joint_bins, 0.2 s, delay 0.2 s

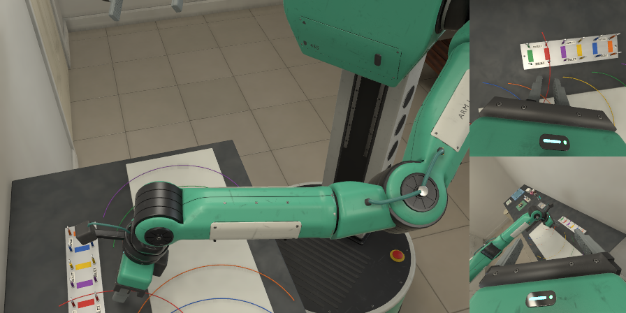R joints 53 62 -17 142 -107 80 54, 477 -228 1238, 74 45 -50, 36 -89 -27, 110. L joints 66 4 -65 59 -120 72 -7, 754 -68 891, 24 -32 -92, -81 -59 -1, 24. Torso joints 656. Camera 1003 358 1621, -58 -44 -68, -60 80 0

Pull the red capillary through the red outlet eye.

128 128 128 128 128 128 128 255 127 128 127 128 127 127 129 35 128
